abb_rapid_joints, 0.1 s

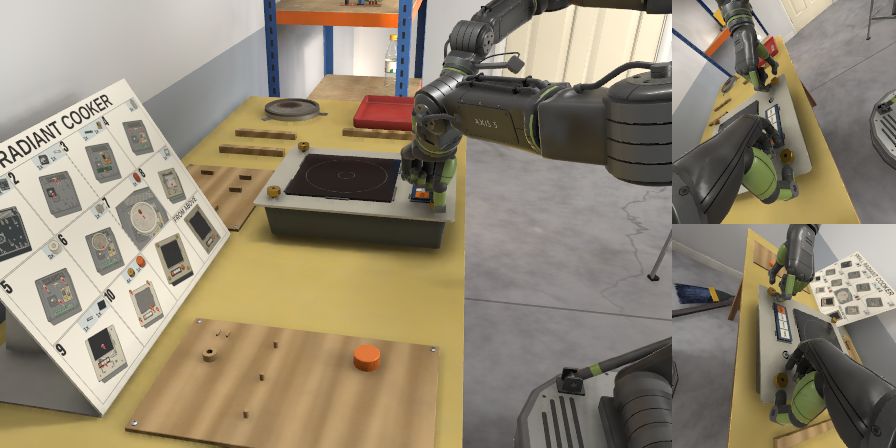R joints 84 47 -100 106 82 -41 -1, 470 -106 74, 0 -1 -100, 50 87 -1, 20, tips 16 22 106, 17 72 108, 6 43 74, -10 40 65, -22 40 58. L joints 81 45 -95 97 103 -48 -36, 470 107 76, 0 1 -100, -18 98 1, 20, tips 17 -22 106, 17 -71 107, 6 -44 74, -10 -40 66, -22 -39 59. Torso joints 353. Base. Camera 462 985 506, 17 -87 -47, -98 -19 0
T_ROB_R: MoveAbsJ [84.5,47.3,-100.4,105.8,82.3,-40.5,-0.5], vmax, fine, tool0;
T_ROB_R: g_MoveTo 20.2;
T_ROB_R: Set_thumb [16.2,22.2,106.2];
T_ROB_R: Set_index [16.7,71.6,108.2];
T_ROB_R: Set_middle [6.4,43.2,73.9];
T_ROB_R: Set_ring [-9.6,40.0,65.3];
T_ROB_R: Set_little [-21.8,39.8,57.9];
T_ROB_L: MoveAbsJ [81.5,45.0,-95.1,97.2,103.2,-47.9,-36.0], vmax, fine, tool0;
T_ROB_L: g_MoveTo 19.9;
T_ROB_L: Set_thumb [16.7,-22.5,106.2];
T_ROB_L: Set_index [17.0,-71.2,107.2];
T_ROB_L: Set_middle [5.9,-43.5,74.1];
T_ROB_L: Set_ring [-9.7,-39.8,65.6];
T_ROB_L: Set_little [-21.7,-39.5,59.0];
Set_torso [352.8];
Set_base [0.0,0.0,0.0];

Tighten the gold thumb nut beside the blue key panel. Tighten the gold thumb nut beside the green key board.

T_ROB_R: MoveAbsJ [82.7,45.1,-97.2,98.1,101.9,-45.7,-32.1], vmax, fine, tool0;
T_ROB_R: g_MoveTo 20.3;
T_ROB_R: Set_thumb [16.4,21.6,106.5];
T_ROB_R: Set_index [16.3,72.4,108.2];
T_ROB_R: Set_middle [6.4,43.6,73.2];
T_ROB_R: Set_ring [-9.7,40.1,65.9];
T_ROB_R: Set_little [-21.8,39.9,58.7];
T_ROB_L: MoveAbsJ [85.7,47.2,-101.5,104.8,87.1,-39.9,-6.3], vmax, fine, tool0;
T_ROB_L: g_MoveTo 20.3;
T_ROB_L: Set_thumb [17.2,-22.7,106.3];
T_ROB_L: Set_index [17.0,-71.1,107.3];
T_ROB_L: Set_middle [6.0,-43.6,74.2];
T_ROB_L: Set_ring [-9.7,-39.7,65.2];
T_ROB_L: Set_little [-21.6,-39.6,59.0];
Set_base [0.2,0.0,0.0];
